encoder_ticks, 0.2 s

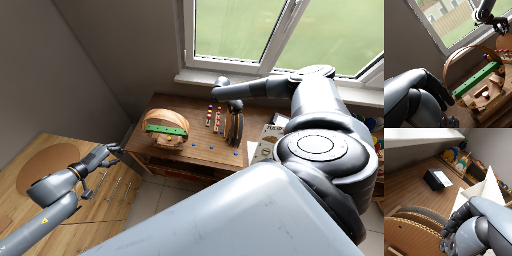R joints 56 71 -87 88 72 -90 161, 494 -488 204, 0 0 -100, -59 -81 0, 1, tips 17 38 123, 24 55 125, 6 56 123, -13 41 57. L joints -2 81 -43 127 11 -3 47, 448 174 275, 23 -33 -91, -68 62 -39, 19, tips 17 -29 124, 25 -65 125, 6 -65 125, -13 -40 67. Torso joints 811. Base. Head -25 56. Camera 116 -31 814, 51 -24 -83, -42 -91 0
2681,2856,1057,3050,2864,1027,3879,1,17,38,123,24,55,125,6,56,123,-13,41,57,2025,2968,1561,3489,2179,2018,2588,19,17,-29,124,25,-65,125,6,-65,125,-13,-40,67,811,0,0,2048,1764,2683

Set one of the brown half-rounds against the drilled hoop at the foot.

2676,2994,1092,3233,2832,1065,3934,0,18,53,118,23,48,122,6,50,121,-13,41,57,2060,2961,1534,3505,2205,1994,2612,19,17,-29,124,25,-65,125,6,-65,125,-13,-40,68,812,0,0,2048,1765,2683
